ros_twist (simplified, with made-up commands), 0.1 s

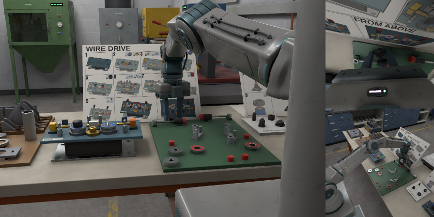R 757 100 30, -1 0 -100, 22 -98 0, 39. Base. Camera -304 320 358, 95 -17 -27, -17 -98 -1

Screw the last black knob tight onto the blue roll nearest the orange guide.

twist: {linear: {x: 0.002, y: 0.001, z: -0.010}, angular: {x: 0.00, y: 0.00, z: 0.00}}
gripper: {position: 0.039}
cmd_vel: {linear: {x: 0.000, y: 0.000}, angular: {z: 0.00}}
